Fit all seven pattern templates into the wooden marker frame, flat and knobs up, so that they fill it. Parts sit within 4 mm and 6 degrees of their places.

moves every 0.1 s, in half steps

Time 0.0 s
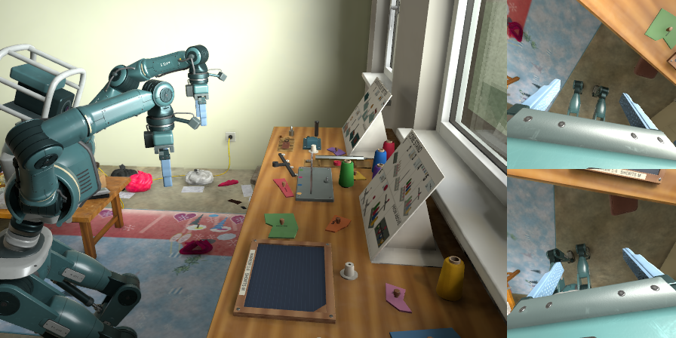C521 R441603506500600500523500403110e388563455 L453594605500600500524500403110e385561627

hold
B502501500
B506504499
B512508497
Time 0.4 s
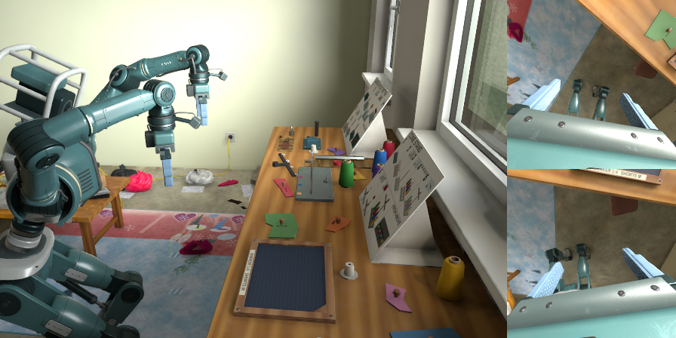C521 R442603507501600500523500403110e388563455 L454594606500600500524500403110e385561627

B519512496
B526516495
B532520494
B537523492
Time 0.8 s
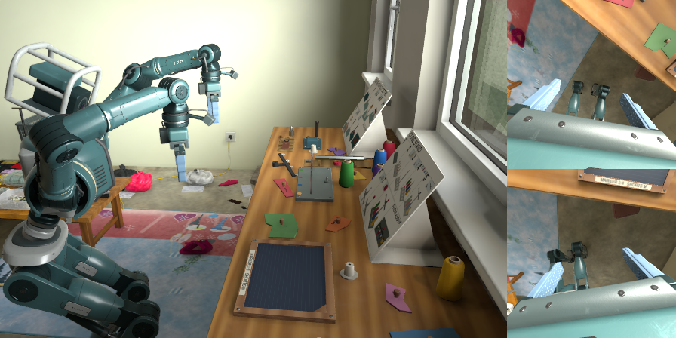C521 R451603515501600500522500402110e395563463 L465594614500600500522500402110e395561635

B542526491
B547529490
B552531490
B555533489
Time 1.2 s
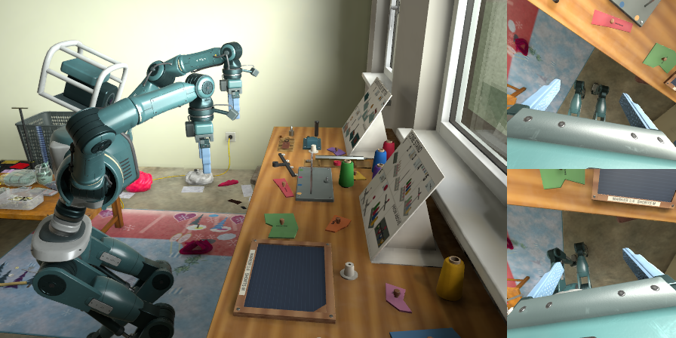C521 R466603528501600500519500402110e409563477 L483594627500600500519500402110e413561649

B558535489
B560537488
B563539487
B564539487
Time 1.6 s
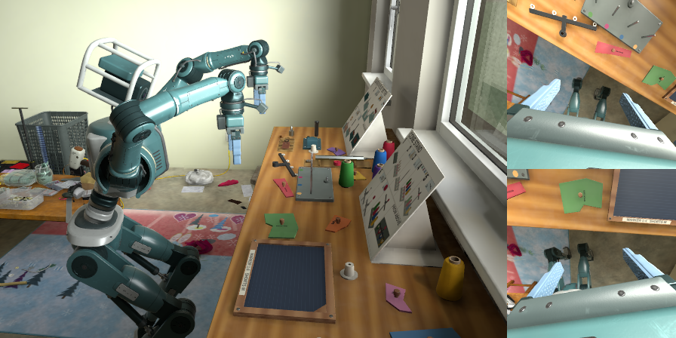C521 R486603545500600500515500401110e427563495 L507594642500600500516500401110e437561667

B564539487
B564539487
B562538487
B561537488
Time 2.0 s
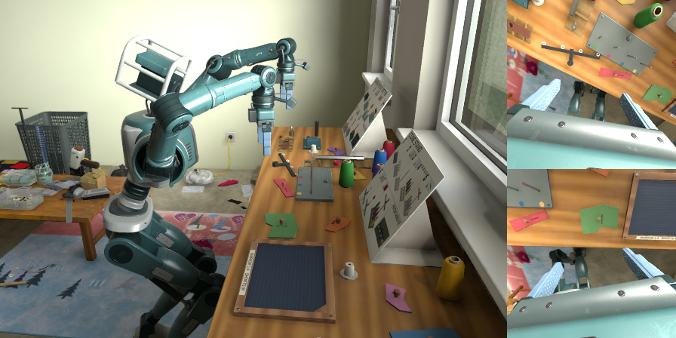C521 R508603561500600500512500401110e447563514 L532594658500600500512500401110e464561685

B559536489
B556534489
B553532489
B548530490
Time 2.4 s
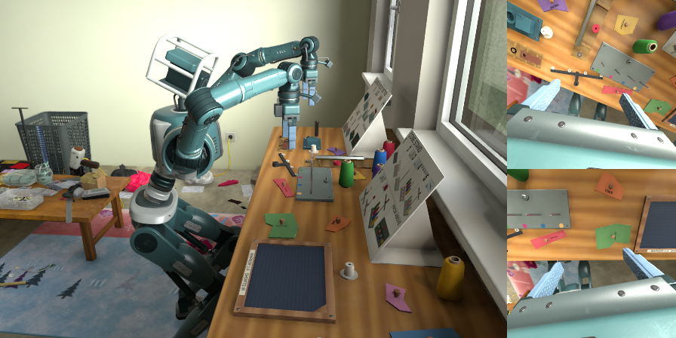C521 R528603574500600500508500400110e465563530 L555594670500600500509500400110e488561700

B544527491
B539524492
B533520493
B527517495
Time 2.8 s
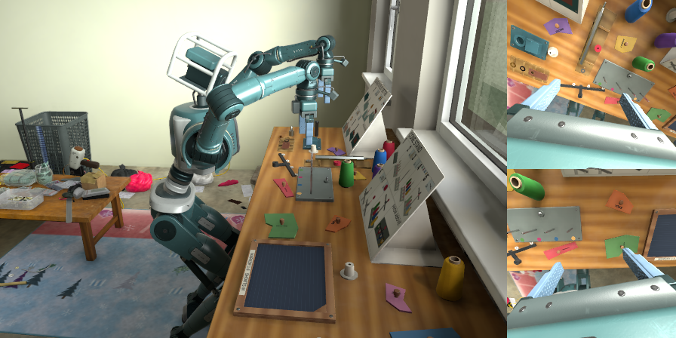C521 R541603583500600500506500400110e478563540 L571594678500600500507500400110e505561710

B521513496
B516510497
B509506498
hold
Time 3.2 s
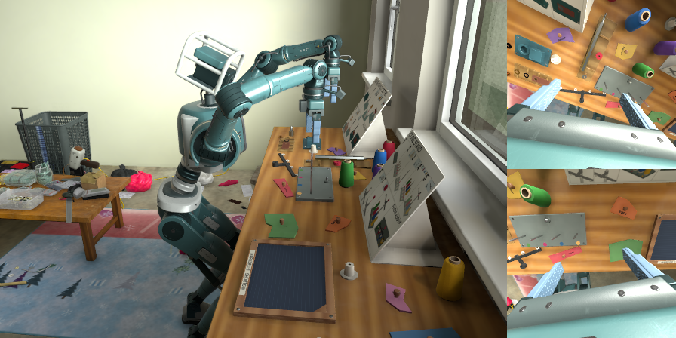C521 R546603586500600500505500400110e484563545 L576594681500600500506500400110e512561715

hold
hold
hold
hold
hold
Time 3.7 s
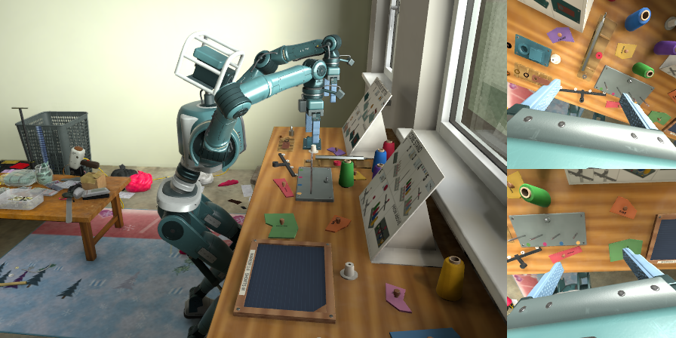C521 R546603586500600500505500400110e484563545 L576594681500600500506500400110e512561715

R493512490500504500460
R484526480500508500460
R474544465500516500460
R467556455500522500460
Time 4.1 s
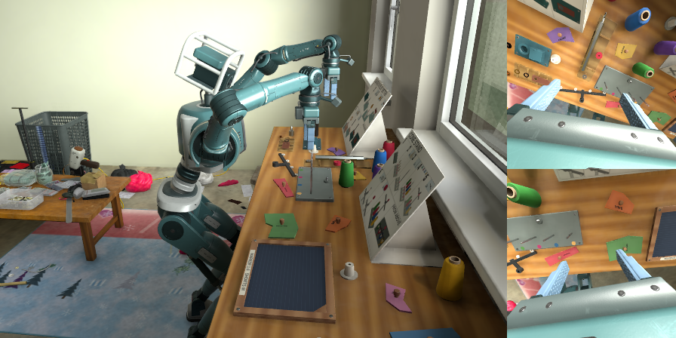C521 R542610581501600500497500400083e481567541 L576594681500600500506500400110e512561715

R461566447500528500460
R457570444500532500467
R458568446500534500500
R462564448498534501500
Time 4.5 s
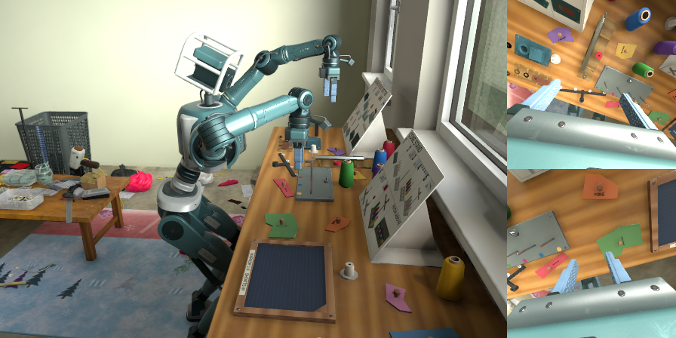C521 R533624569501600500474501403047e473582529 L576594681500600500506500400110e512561715

R468554457499528503500
R472546463501524502500e478582471
R476540468500522500500e489594476
R480534475497516499500e489562488
